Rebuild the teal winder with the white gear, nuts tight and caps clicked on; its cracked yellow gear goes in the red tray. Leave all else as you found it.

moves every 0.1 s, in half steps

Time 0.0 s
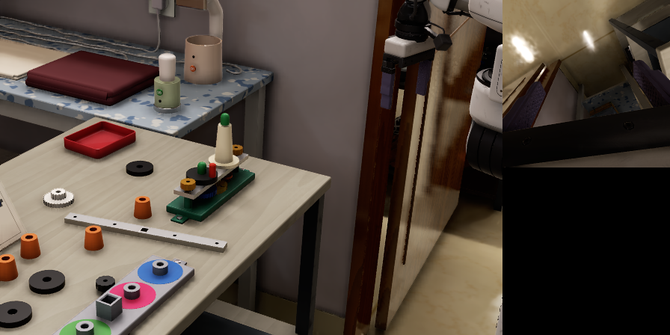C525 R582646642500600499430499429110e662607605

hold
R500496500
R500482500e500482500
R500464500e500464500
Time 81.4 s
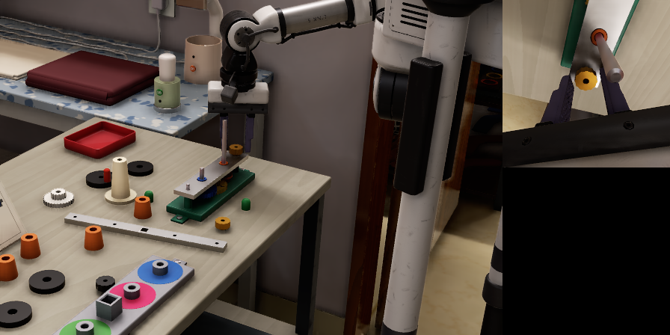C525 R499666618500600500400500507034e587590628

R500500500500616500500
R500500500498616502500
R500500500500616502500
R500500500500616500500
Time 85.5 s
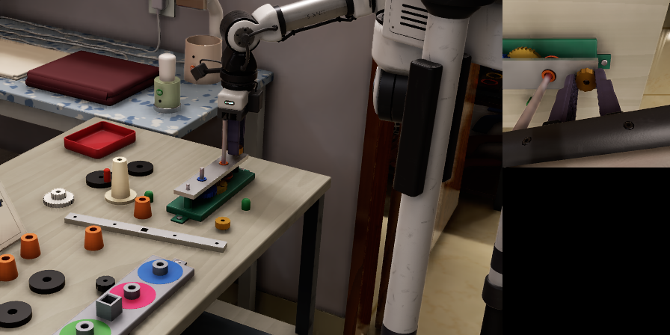C525 R499666618500600500527500596023e586585627

R500500502502390502500
R500500502502388502500e506518502
R500500502502388500500
R500500502502390500500
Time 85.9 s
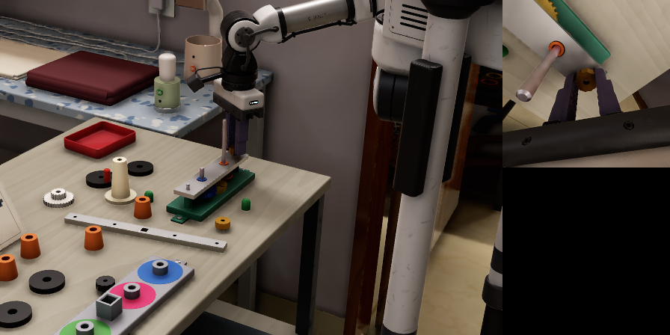C525 R499666618500600500441500581023e587588628

R500500502502390500500
R500500502502390500500
R500500502502390500500
R500500502502390502500
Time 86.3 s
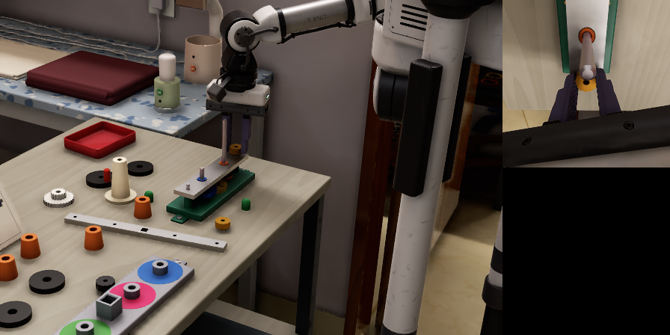C525 R499666618500600499401500515023e587589628

R500500502502390502500
R500500502502388502500e500514500
R498500502502388500500
R498500502502390500500
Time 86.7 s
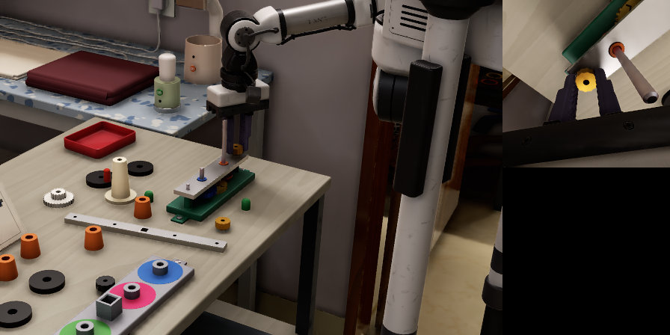C525 R499666618500600499420500440023e587592628

R498500502502390502500
R498500502502390502500
R498500502502396500500
R498500502502434500500
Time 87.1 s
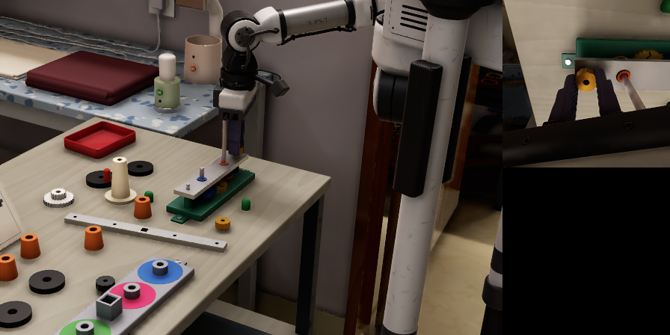C525 R499666618500600499485499401023e588593628

R498500502502474500500
hold
hold
R498500502502500502511
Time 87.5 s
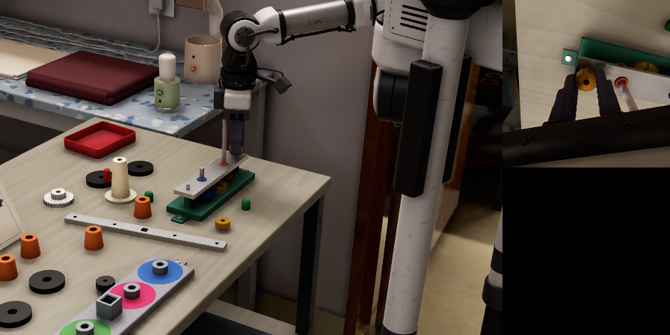C525 R499666618500600499497499400023e588593628

hold
hold
hold
R500500500500508500500
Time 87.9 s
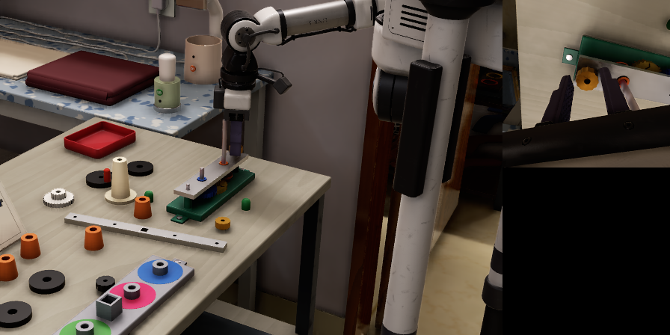C525 R498666618500600500497500400034e588593628

R500500500500546500500
R500500500498590500500
R500500498498612500500
R500500500498616500500e500498500
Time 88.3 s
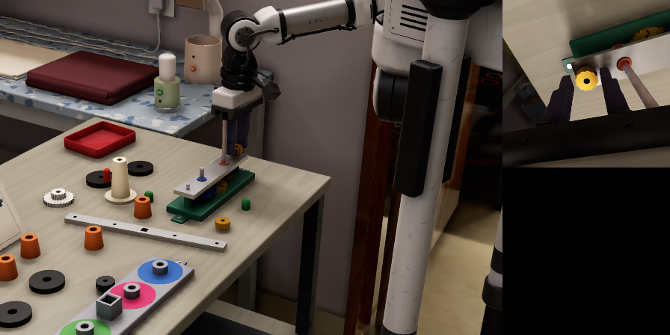C525 R499665618500600500439500421034e588592628

R500500500500616500500
R500500500500616500500
R500500498498616500500
R500500498498616500500
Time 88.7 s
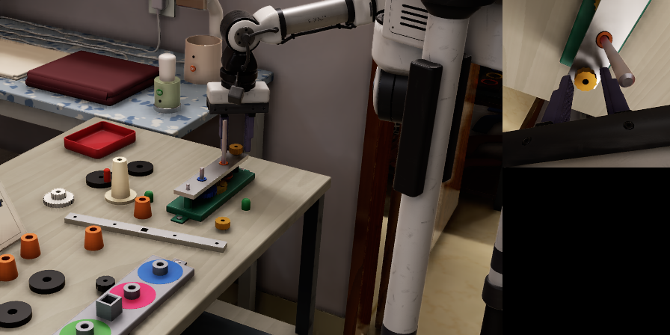C525 R498666618500600500400500493034e587591628

R500500500500616500500
R500500500500616500500
R500500500500616500500
R500500500498616500500
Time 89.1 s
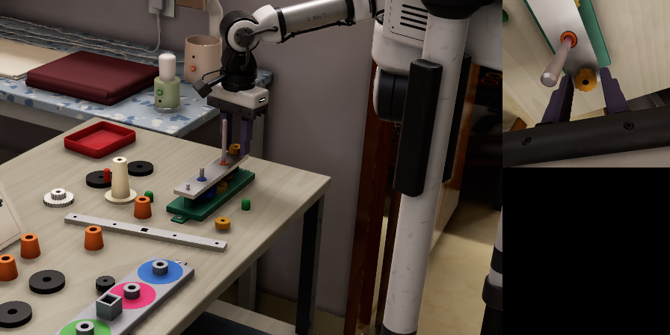C525 R498666618500600500421500561034e586588628

R500500500498616500500
R502500502500616500500e500492498
R502500500500616500500
R500500500500616500500
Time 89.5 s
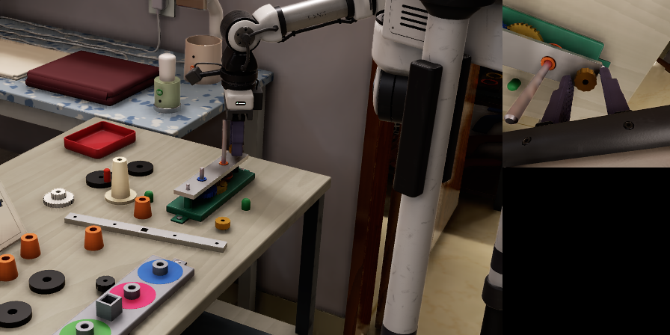C525 R499666618500600500502500600034e586586628

R500500500500616500500
R500500500500616500500
R500500500500614500500
R500500500500614500500
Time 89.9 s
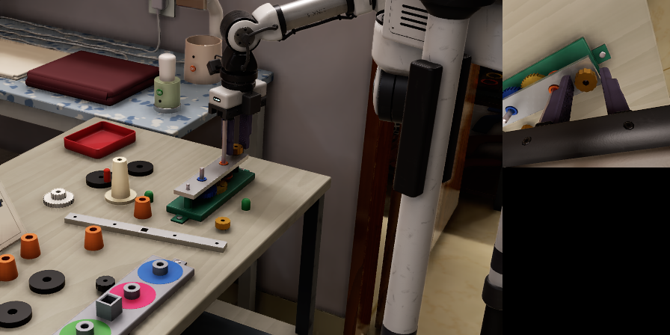C525 R499665618500600500575500566034e586583627

R500500500500616500500
R500500498498616500500e498490498
R500500498498616500500
R500502500500616500500
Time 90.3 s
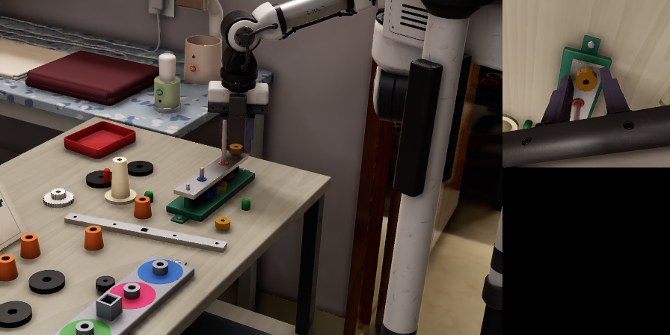C525 R499666618500600500599500488034e585580626

R500500500500616500500
R500500500500608500500
R500500500500570500500
R500500500500528500500
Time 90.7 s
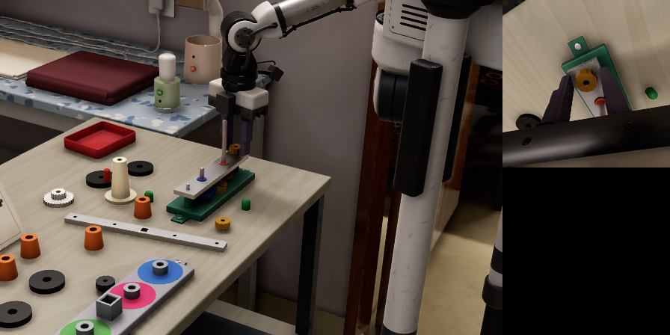C525 R499666618500600500574500433034e584576626

R500500500
R500500500500500500466
hold
hold
hold
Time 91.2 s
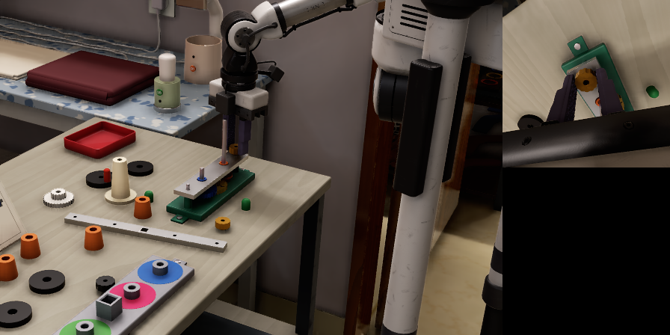C525 R499666618500600500573500432023e584576626

hold
hold
R500500500500492500500
R500500500500454500500
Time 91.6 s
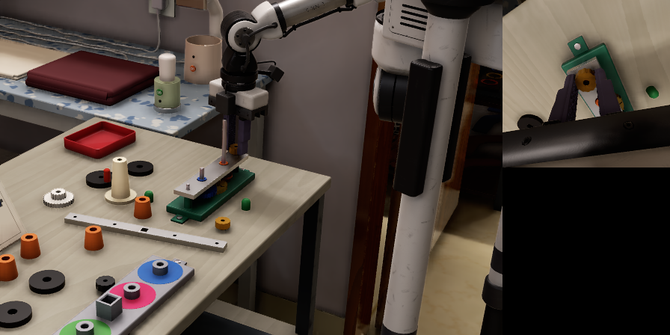C525 R499666618500600500575500434023e584576626

R500500500500412500500
R500500500500388500500e506524506
R500500500500384500500
R500500500500384500500
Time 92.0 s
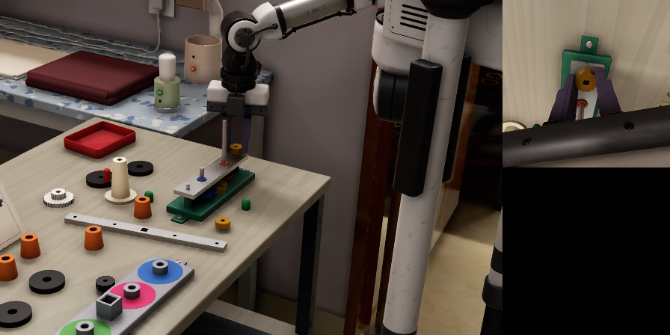C525 R499666618500600500600500499023e585580626

R500500500502384500500
R500500500502384500500
R500500500500384500500
R500500502500384500500
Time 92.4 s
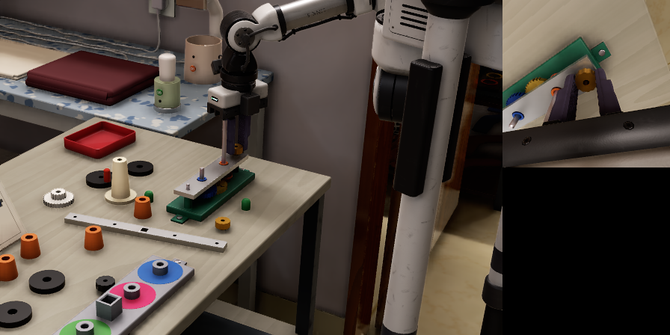C525 R499666618500600500568500573023e586583627

R500500502500384500500
R500500502500384500500
R500500502502384500500e506520504
R500500502502384502500
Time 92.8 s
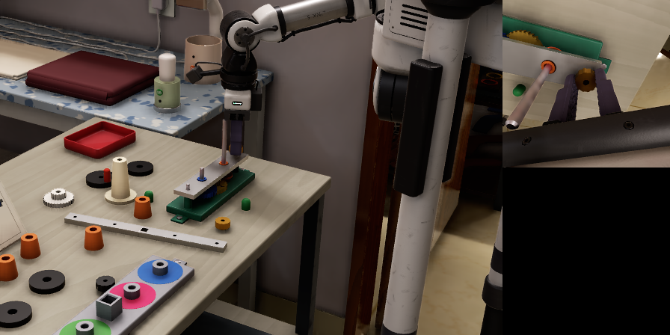C525 R499666618500600500491500600023e586586628

R500500502500384502500
R500500502502384500500
R500500502502384500500
R500500502502384500500
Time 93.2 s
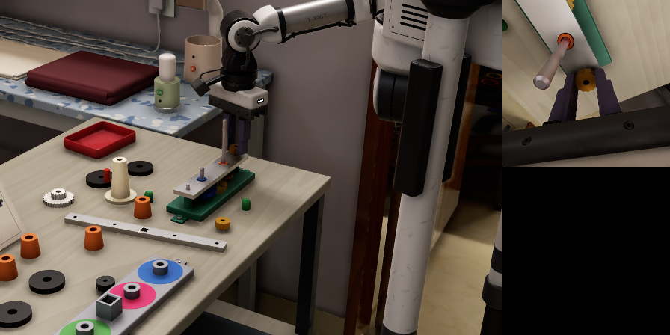C525 R499666618500600499420500561023e587589628

R500500502502384500500
R500500502502384500500
R500500502502384502500
R500500502502384502500
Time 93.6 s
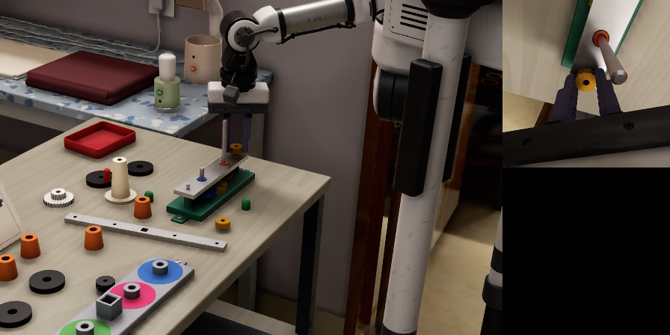C525 R499666618500600499402500482023e587590628

R500500502502384502500e500514500
R498500502502384500500
R498500502502384500500
R498500502502384502500
